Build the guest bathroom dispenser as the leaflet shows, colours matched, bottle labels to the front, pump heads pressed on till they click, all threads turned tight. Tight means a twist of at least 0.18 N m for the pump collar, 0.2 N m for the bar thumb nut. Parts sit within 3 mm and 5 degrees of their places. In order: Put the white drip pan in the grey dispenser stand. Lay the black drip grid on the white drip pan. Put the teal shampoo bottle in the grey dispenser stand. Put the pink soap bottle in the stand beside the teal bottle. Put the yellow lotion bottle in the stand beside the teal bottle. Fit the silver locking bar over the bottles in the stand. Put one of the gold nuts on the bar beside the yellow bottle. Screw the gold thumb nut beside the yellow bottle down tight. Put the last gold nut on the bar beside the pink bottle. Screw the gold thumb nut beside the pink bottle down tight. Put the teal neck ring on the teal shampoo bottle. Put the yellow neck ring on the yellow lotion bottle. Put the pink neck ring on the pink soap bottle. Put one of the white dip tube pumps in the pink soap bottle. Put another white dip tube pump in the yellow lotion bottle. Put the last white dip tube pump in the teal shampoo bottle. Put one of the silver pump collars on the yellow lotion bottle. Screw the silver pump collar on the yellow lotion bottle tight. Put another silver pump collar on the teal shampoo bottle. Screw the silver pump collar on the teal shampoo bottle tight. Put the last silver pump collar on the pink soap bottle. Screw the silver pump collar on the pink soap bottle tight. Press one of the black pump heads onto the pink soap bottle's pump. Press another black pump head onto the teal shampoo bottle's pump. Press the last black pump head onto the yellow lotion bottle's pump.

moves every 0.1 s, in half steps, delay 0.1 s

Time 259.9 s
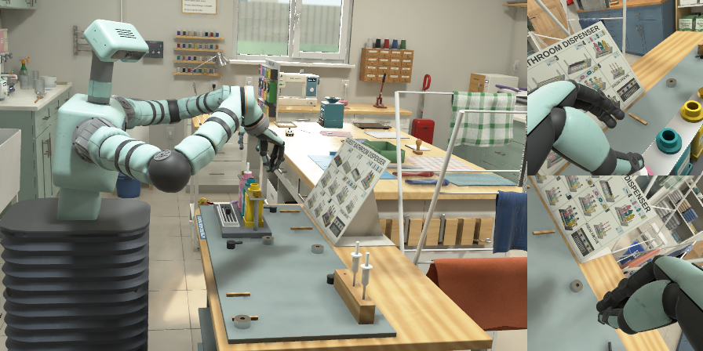C514 R509587638500600500588500548000t512535604i520541605m505541605e451576572 L494593738493589455403504523040t513487604i520434606m506434605e420577811

Rt500503499 L497484494533500494500
L497484494535500494500
L497484494535500492500
L495486495533500492500
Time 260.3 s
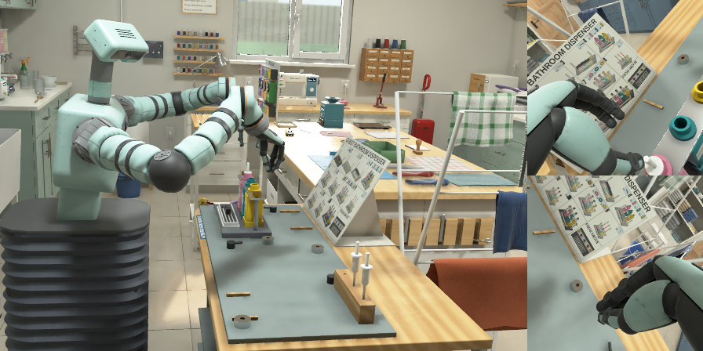C514 R509587638500600500588500548000t512535604i520541605m505541605e451576572 L494591738497598480403502523040t513487604i520434606m506434605e425569808

L495486497528500495500
L498488498520500497500
L498492498512500498500
Rm500499500 L498496500506500499500
